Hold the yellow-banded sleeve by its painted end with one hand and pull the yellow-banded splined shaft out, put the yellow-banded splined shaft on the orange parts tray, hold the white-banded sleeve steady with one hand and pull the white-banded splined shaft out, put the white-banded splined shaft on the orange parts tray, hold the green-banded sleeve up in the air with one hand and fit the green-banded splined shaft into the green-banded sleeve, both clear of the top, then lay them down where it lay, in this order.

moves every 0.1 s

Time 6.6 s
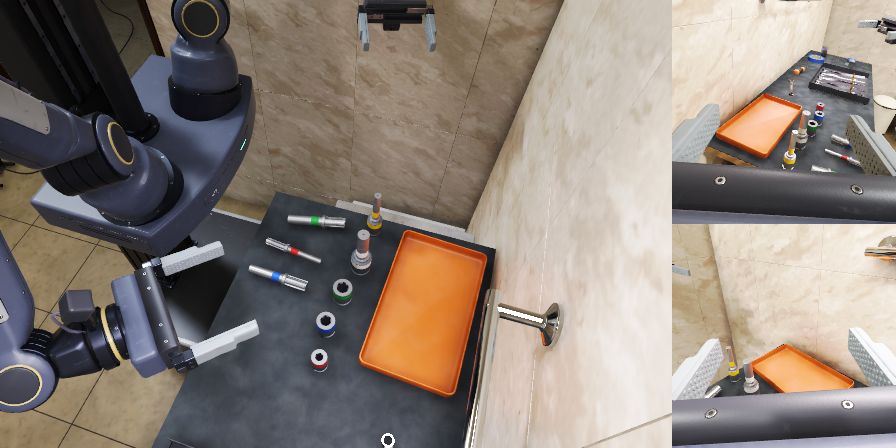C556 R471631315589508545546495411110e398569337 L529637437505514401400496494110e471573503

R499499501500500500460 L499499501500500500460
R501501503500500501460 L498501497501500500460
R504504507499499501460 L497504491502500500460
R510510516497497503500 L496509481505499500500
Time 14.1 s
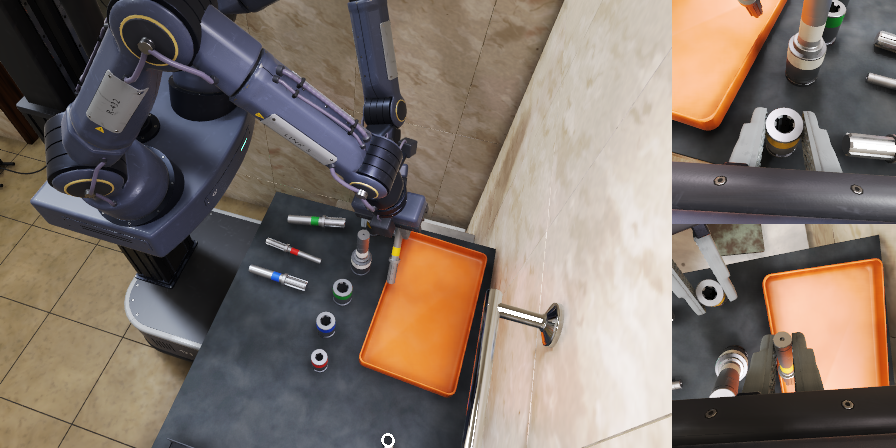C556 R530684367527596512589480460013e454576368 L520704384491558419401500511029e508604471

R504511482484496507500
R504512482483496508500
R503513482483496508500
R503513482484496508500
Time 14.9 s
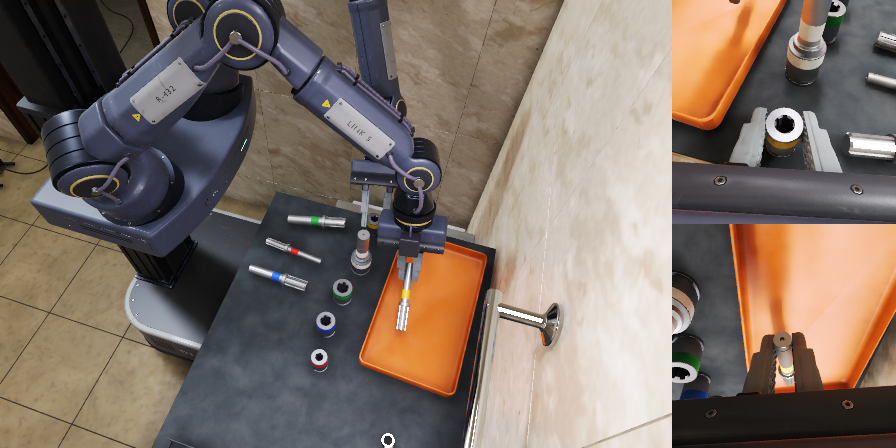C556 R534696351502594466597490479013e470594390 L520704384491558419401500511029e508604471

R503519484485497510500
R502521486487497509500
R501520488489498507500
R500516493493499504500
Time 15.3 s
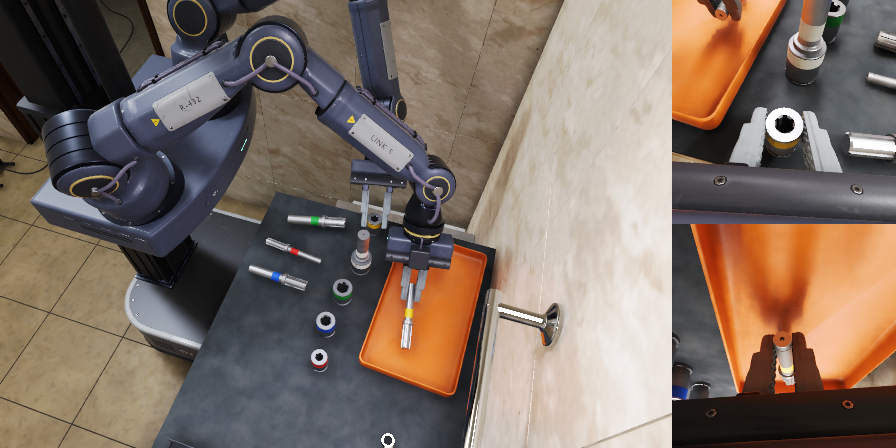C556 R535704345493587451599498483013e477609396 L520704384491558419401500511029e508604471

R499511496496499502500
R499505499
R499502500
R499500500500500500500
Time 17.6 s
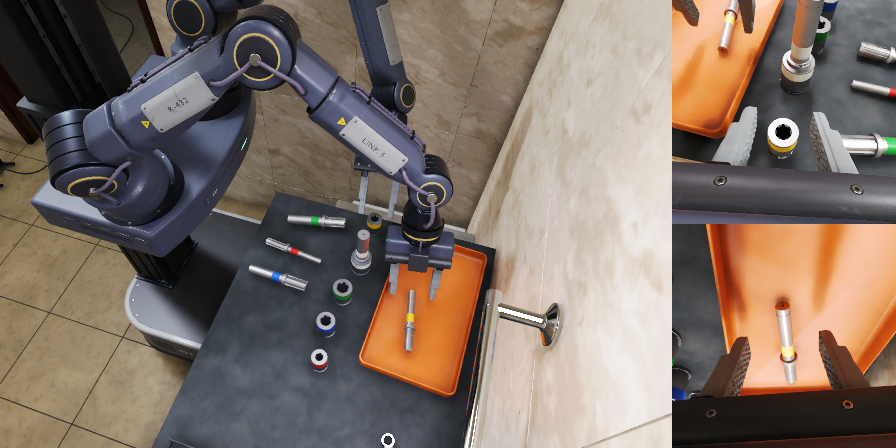C556 R535701346500594467598494483059e475602389 L520695385485558420402500518046e503597469

R493492500517500494500 L498489491500507500500
R492494501517501494500 L499490491500507500500
R491494502518501494500 L498490491500507500500
R490494503518501495500 L498491491500507500500
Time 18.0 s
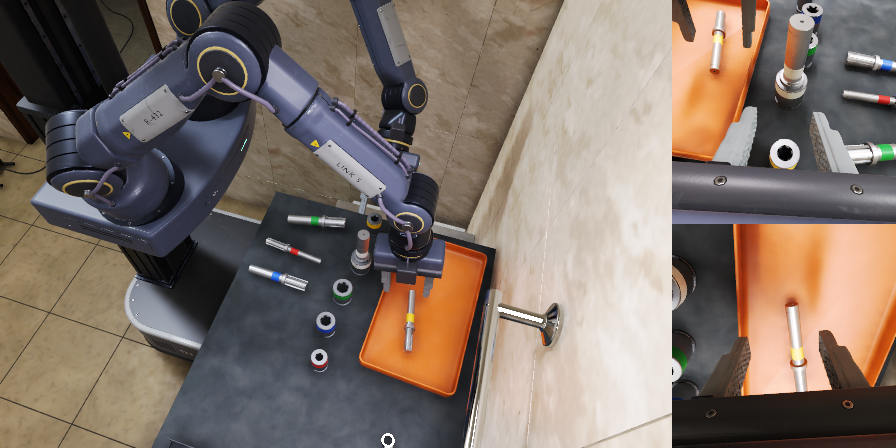C556 R532698346508599489598490481059e469592373 L520691382478558422404500527046e502595465

R489494504517501495500 L497491491500508500500
R488495505518502495500 L498492491500508500500
R486495505518502496500 L498492491500508500500
R486495506518501496500 L498491492500508500500
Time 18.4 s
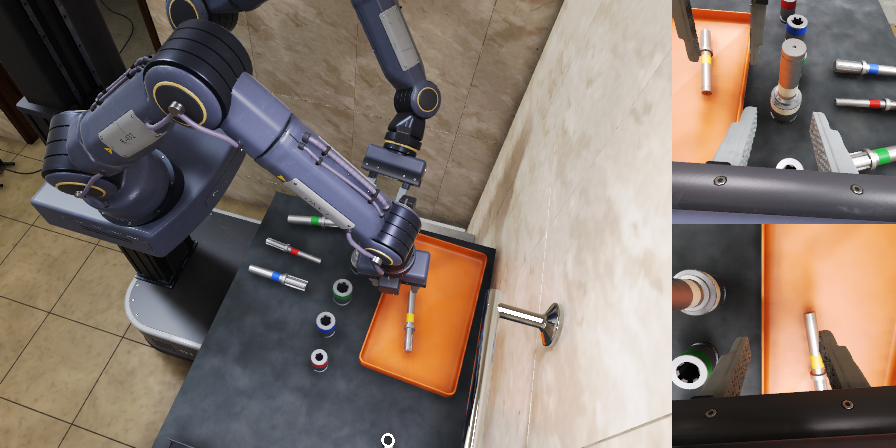C556 R527696349515597519596490475059e462587357 L519687377467558426408500540046e501595460

R485495507518501496500 L498491493500508500500
R485495508517502497500 L498492493500508500500
R484495509518502497500 L498492493500508500500
R484496511518501497500 L498492494499508500500
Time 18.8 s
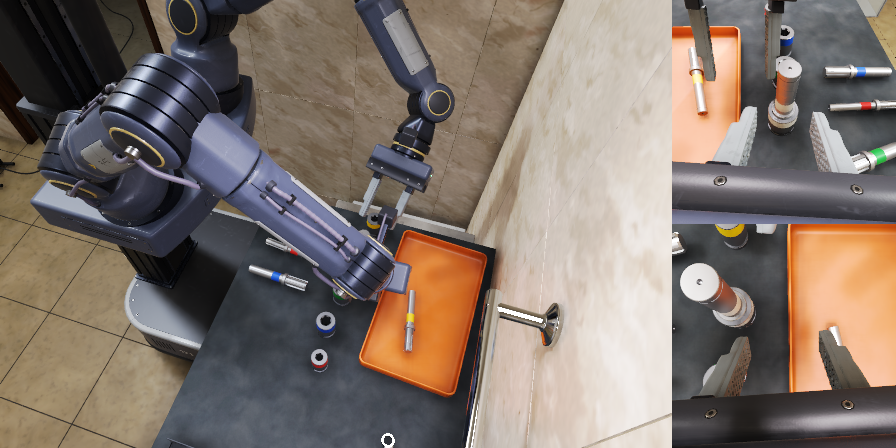C556 R521694352520589541595492471059e455587343 L519684374460559430413500550046e501596455

R483496511518502497500 L497492493499508500500
R482497513518502498500 L497492494500509500500
R483499513517501498500 L497493495500508500500
R486501513515501499500 L497496495499507500500
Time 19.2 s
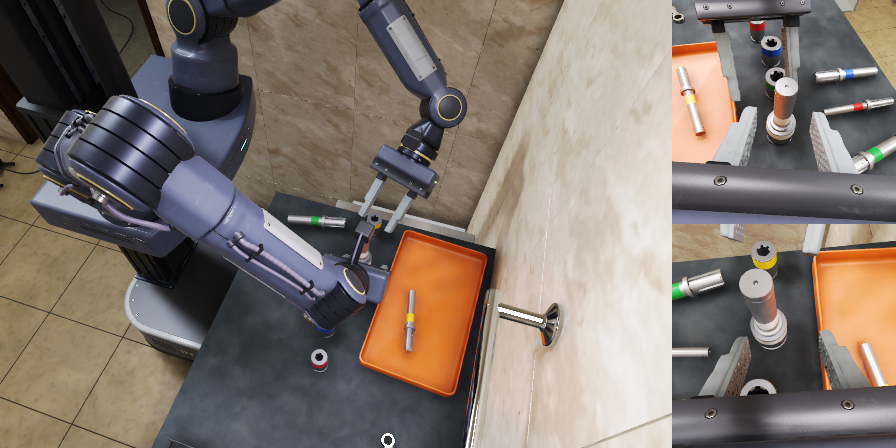C556 R513694357525573564594497467059e449590331 L518681371450558436421500561046e501599451

R490503512511501500500 L496499495499505500500
R495504509506501500500 L496501496500503500500
R497502506503500499500
hold
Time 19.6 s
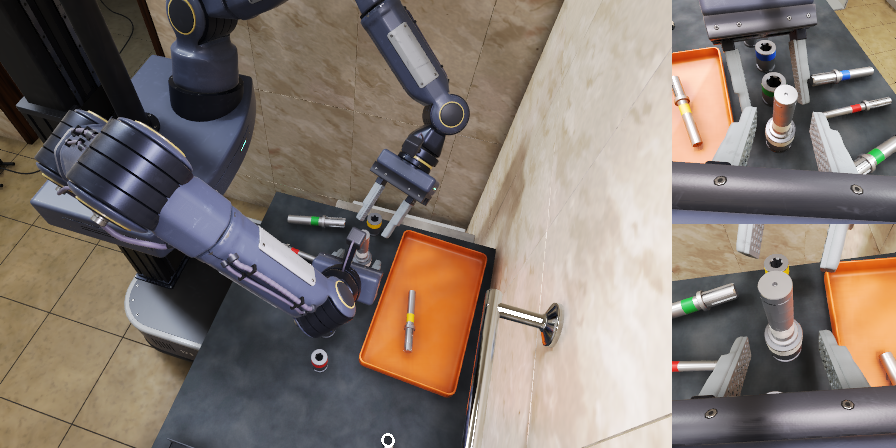C556 R511695360526567570594500466059e449593327 L516682369447558438424500565046e501601449

R499500501500500500500 L499499501
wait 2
R499499500
R500502502 L498502499
R502508507 L494507495
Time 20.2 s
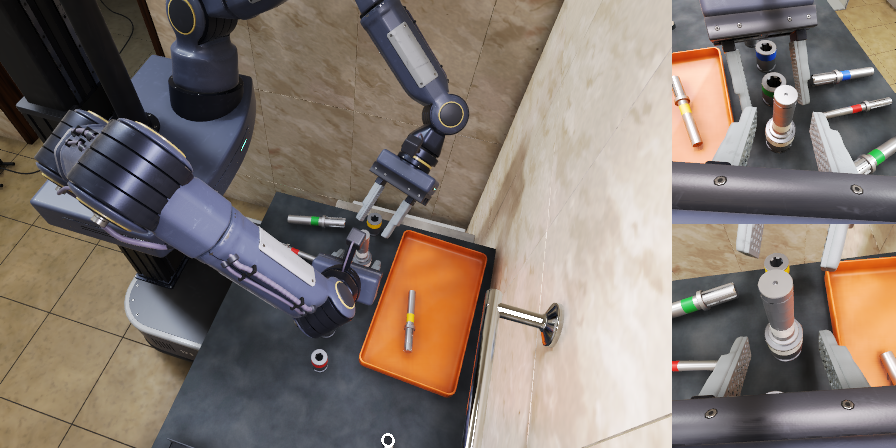C556 R511695360526567570594500466059e449594327 L516682369448558438423500564046e501601449

R503513511 L491512491499501500500
R504517514 L489515489
R504515513 L490514490
R503510510 L492509494
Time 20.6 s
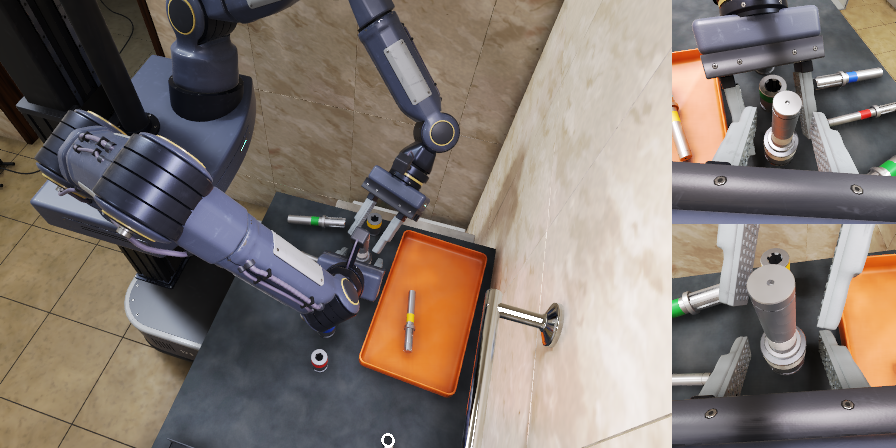C556 R513702366526567570594500466059e454599327 L512688364447558438424500565046e502604445

R501505506 L495504497
hold
hold
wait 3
L500500502
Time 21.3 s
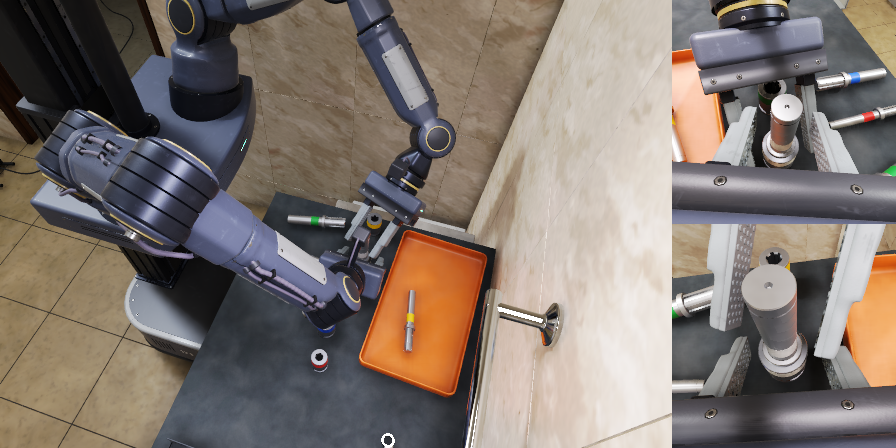C556 R514704367526567570594500466059e454600327 L511689363447558438424500565046e502605445

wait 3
R499499501500500500460 L499499501500500500460
R499499501500500500460 L499499501500500500460
R499500501500500500460 L499499501500500500460
hold
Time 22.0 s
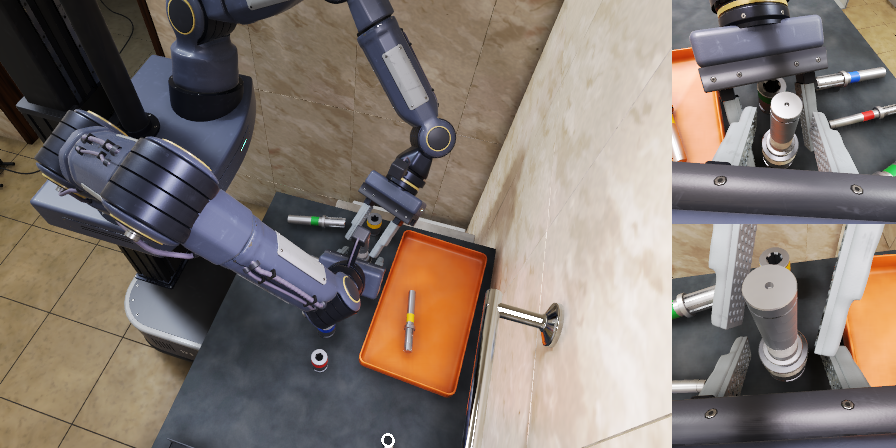C556 R514704367526567570594500466059e454600327 L511690363447558438424500565046e502605445

hold
R500499500500500500460 L499499500500500500468
R500499500500500500490
R500499500500500500490 L499499501
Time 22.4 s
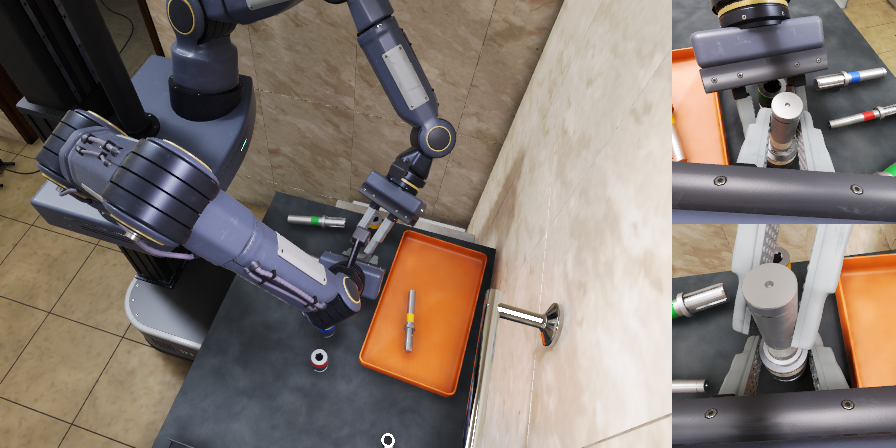C556 R514704367525567570594500466038e455600327 L512690363447558438424500565022e502605445

R500499500500500500490 L499498501
L499495501
L499489501
R499499500 L498481501
L498474501
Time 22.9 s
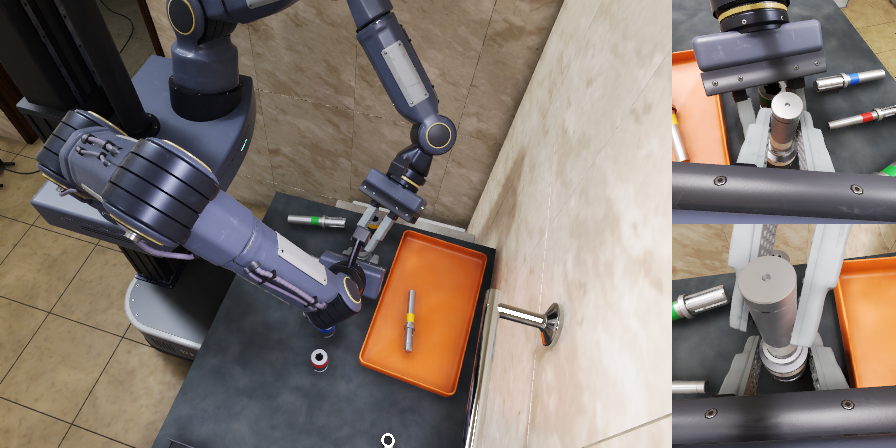C556 R514703367525566571594500466038e454599327 L512687363448558438424500565022e501603445

L499470501
L500468502
L500476502
L499488501
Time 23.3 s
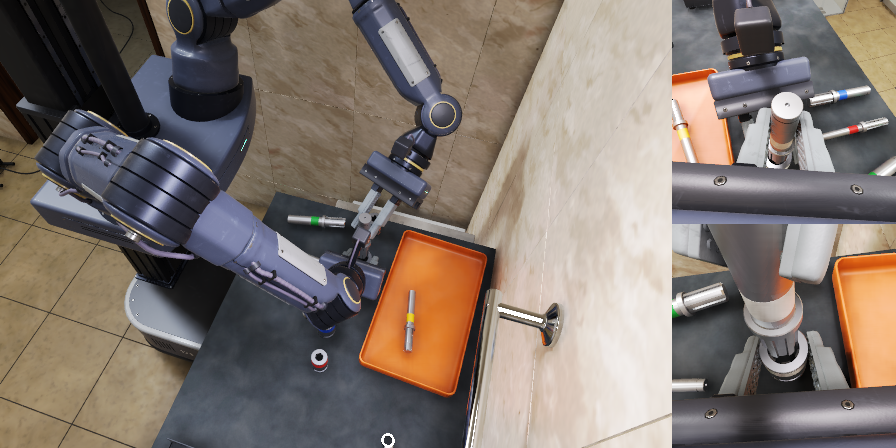C556 R514704367525567570594500466038e455600327 L511676364447558438424500565022e498597447

hold
hold
hold
hold
L501498501499501498500
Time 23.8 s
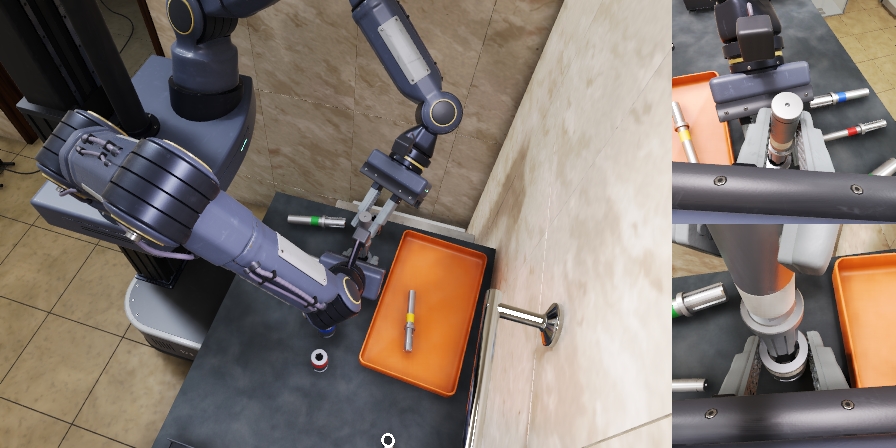C556 R514704367525567570594500466038e455600327 L511675363447558438424500565022e498597447

L503498501498502495500
L505499502497504491500
L507502502497505487500
L509504502497507485500
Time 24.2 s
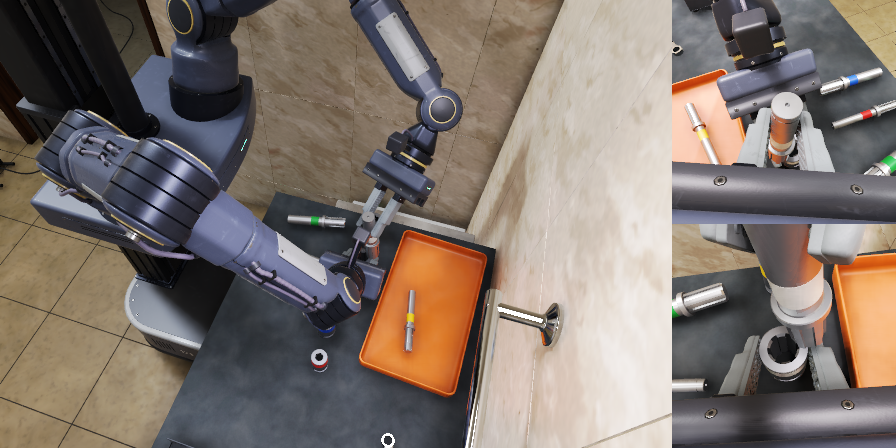C556 R514704367525567570594500466038e455600327 L514676364452562439428512569022e498596447

L510504501497508484500
L509505501498508484500
L509505502498508483500
L509506502498509483500
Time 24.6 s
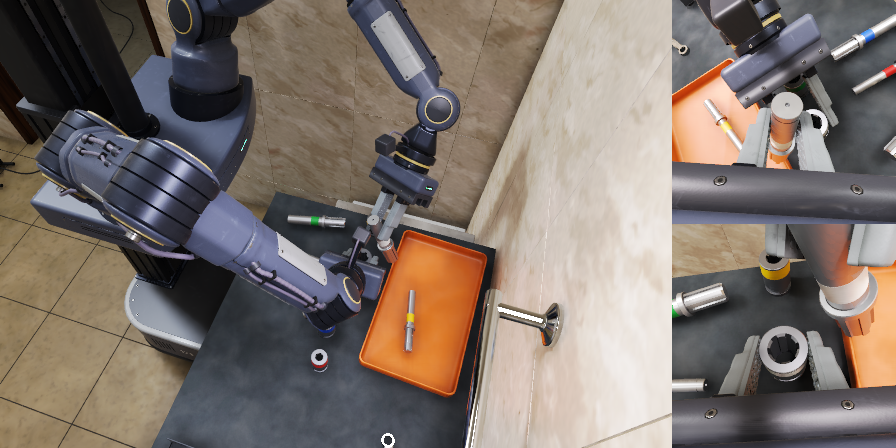C556 R514704367525567570594500466038e455600327 L519679364462573442445533577022e496594446

L509506501499509484500
L509506501499509485500
L508505501499510484500
L508506501499510484500
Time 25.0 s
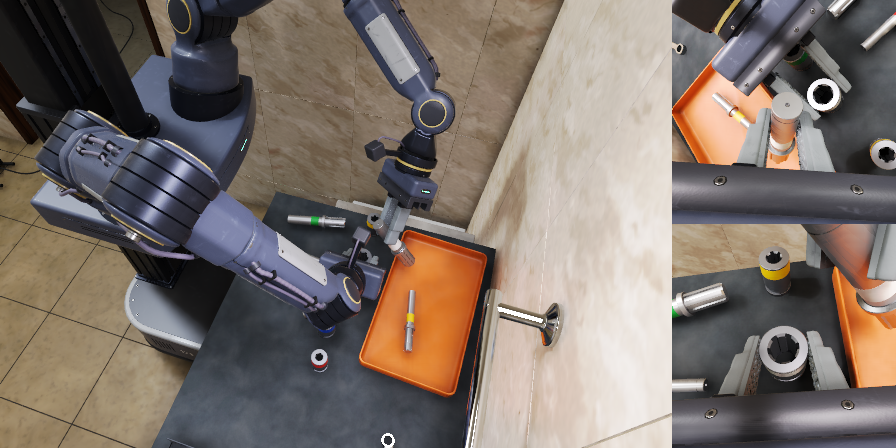C556 R514704367525567570594500466038e455600327 L523683364473580447467544583022e495594445

L509506500500510484500
L509507500500510484500
L508506500500510484500
L508506501500510484500
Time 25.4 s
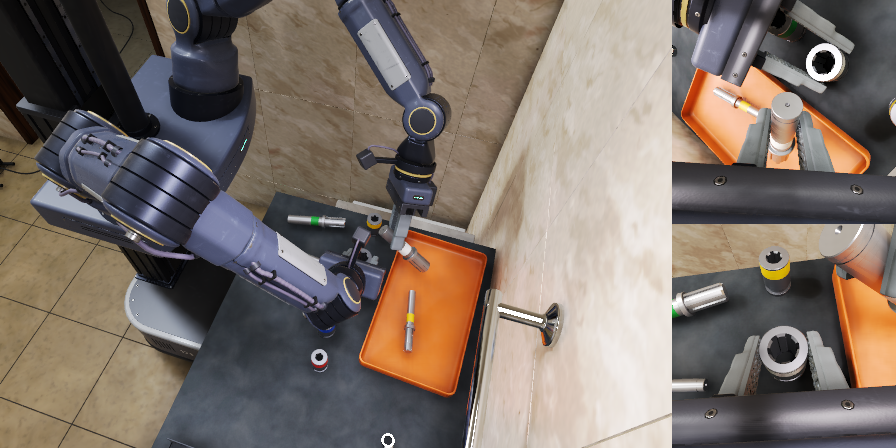C556 R514704367525567570594500466038e455600327 L527687363485585450491549587022e493593443

L509506501501510485500
L509507500501510485500
L508507499501510484500
L508507500501510484500
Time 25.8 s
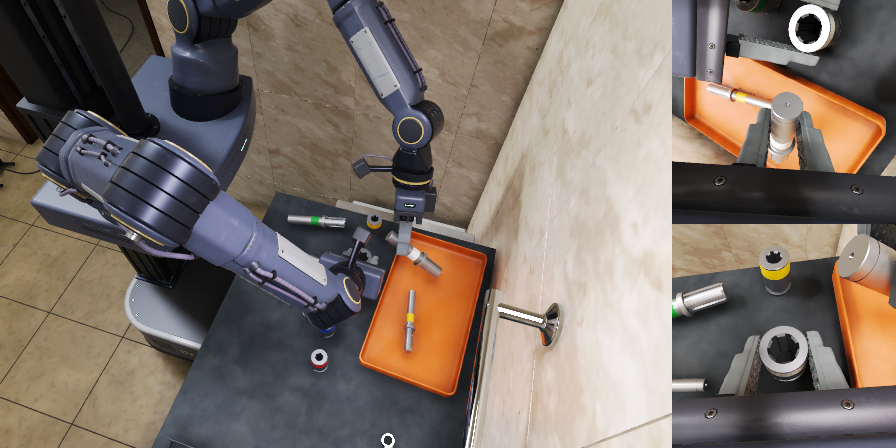C556 R514704367525567570594500466038e455600327 L531690363498589454516546587022e492593440

L509506500502510485500
L508507500502510485500
L508507499502510484500
L509507500502510484500
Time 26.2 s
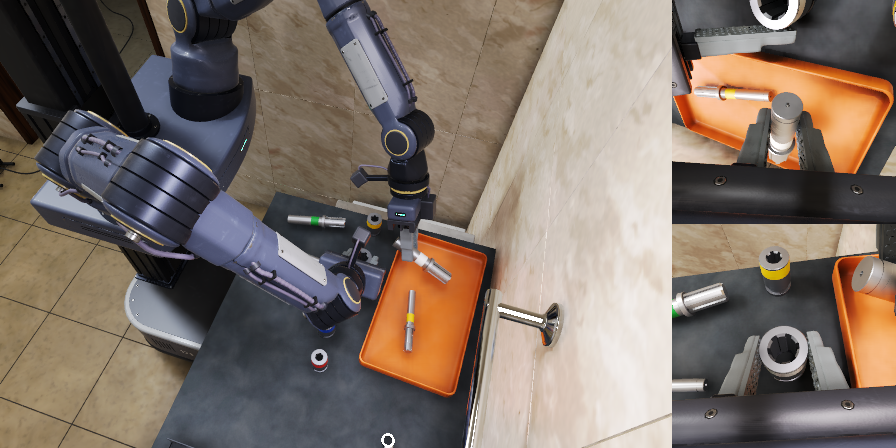C556 R514704367525567570594500466038e455600327 L535694362510589456537538585022e490593437

L509507499503510485500
L509508500503510485500
L508508499503511485500
L508509499503511484500
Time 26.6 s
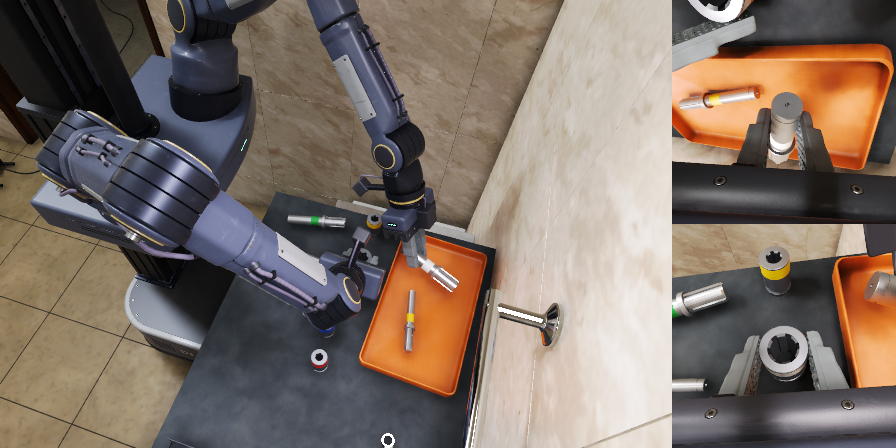C556 R514704367525567570594500466038e455600327 L539699361524587458559521578022e488595432

L508511499503510485500
L508513499504509486500
L508514499504509486500
L505512499502506490500
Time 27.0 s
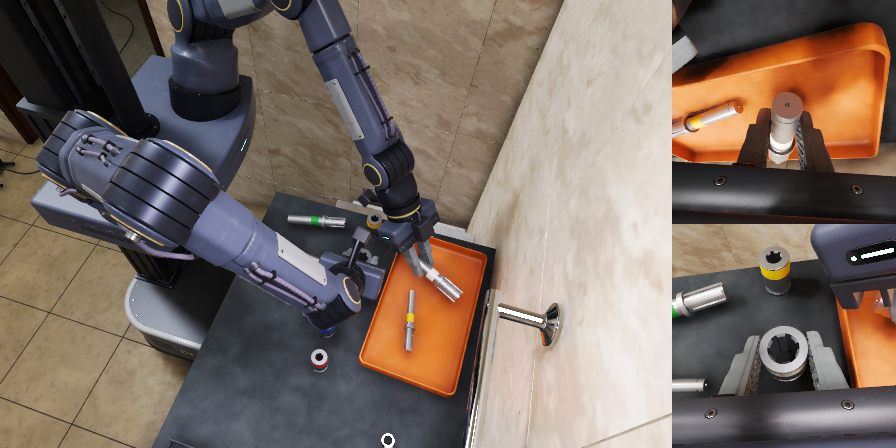C556 R514704367525567570594500466038e455600327 L543706360536584459572503569022e486598425

L502510501501503495500
L500504501
L499501501499500499500
L499500501
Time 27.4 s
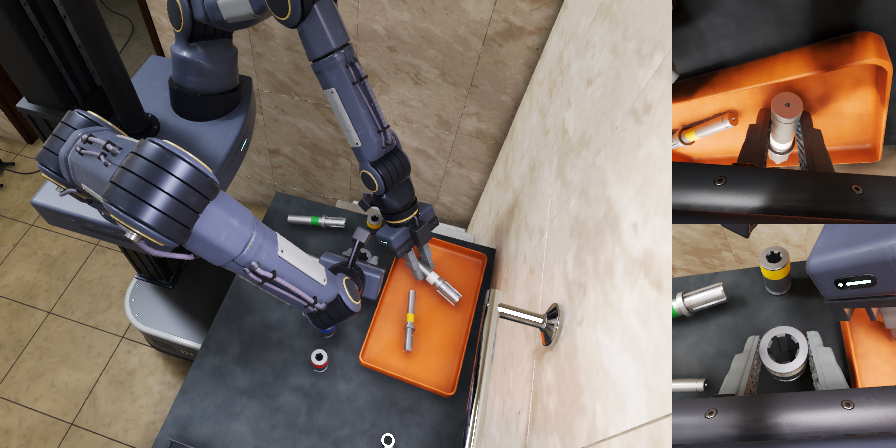C556 R514704367525567570594500466038e455600327 L543708360538583458573501568022e486601423

hold
hold
L499498501
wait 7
R499499501500500500518 L499499501500500500520
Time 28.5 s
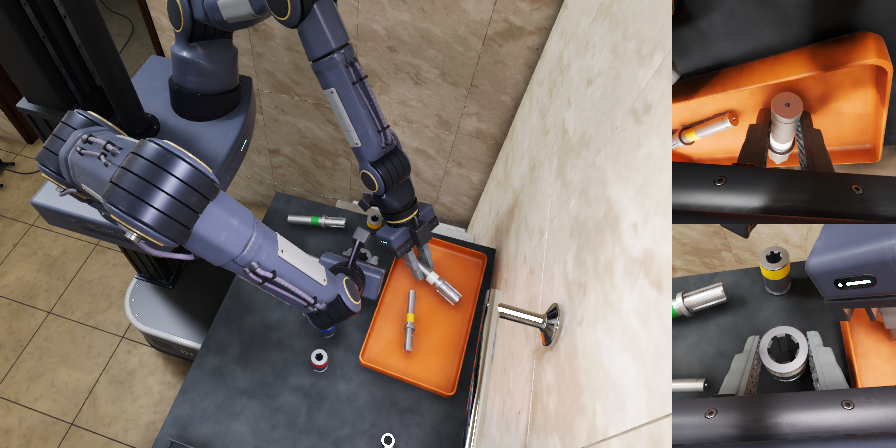C556 R514704367525567570594500466038e455600327 L543708360538583459573501568022e486601423

hold
hold
hold
hold
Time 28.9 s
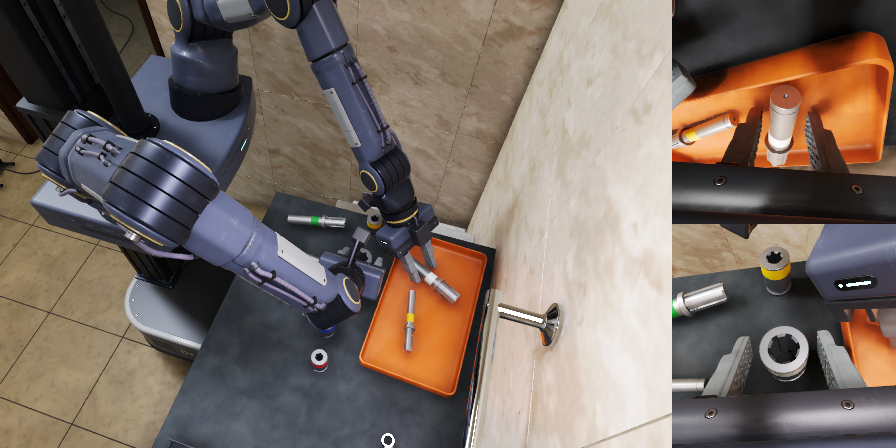C556 R513704367525567570594500466056e455600327 L543708360538583459573501568042e486601423

hold
R499498500 L499498502
R498494497 L496493504501502499500
R496489494500501499500 L492487507502504498500
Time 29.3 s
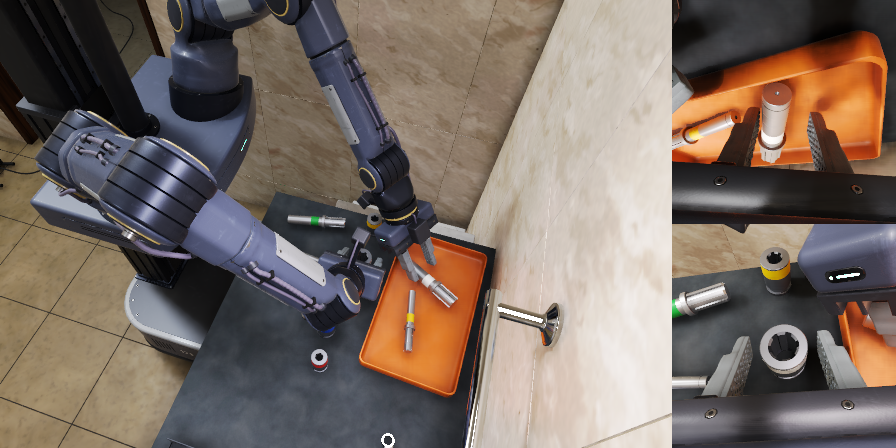C556 R513703366526567570594500466056e454599327 L542706361538583459574499567042e485599424

R495487491500503499500 L487481510504509496500
R494487490500505499500 L482478511507513494500
R494489492500505499500 L481481511508515494500
R495492493501505499500 L481484510509516494500
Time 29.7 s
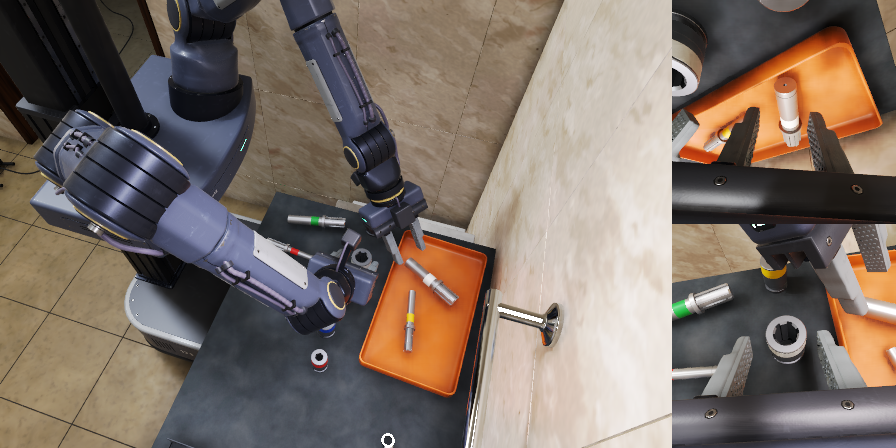C556 R511698362531566569592499460056e448595326 L536698365537584460584488553042e480590428

R496494494501505499500 L482487509509515494500
R495494495501504499500 L482489509509515493500
R495494496501504499500 L482491509509516493500
R496496496500505499500 L484492509510516494500
